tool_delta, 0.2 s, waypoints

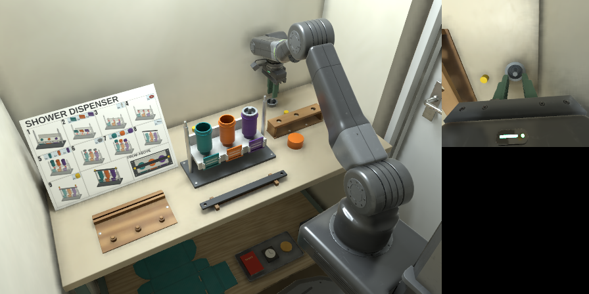R 187 844 1263, 0 100 0, -43 0 90, 27. Base. Camera 907, -2 67 74, 100 3 0

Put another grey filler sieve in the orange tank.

R500500504 B500500500
